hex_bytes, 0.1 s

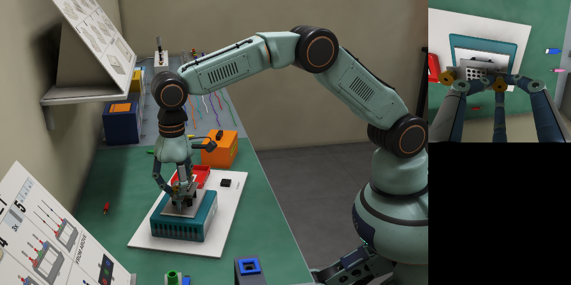R -112 526 876, 0 100 0, -57 0 -82, 21, tips 0 -18 146, 17 9 146, -16 10 146. Base. Camera 1469, -2 42 91, 100 4 0

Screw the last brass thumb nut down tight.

8008007FB7F77F9AABF43800800800800800800800800800800800800
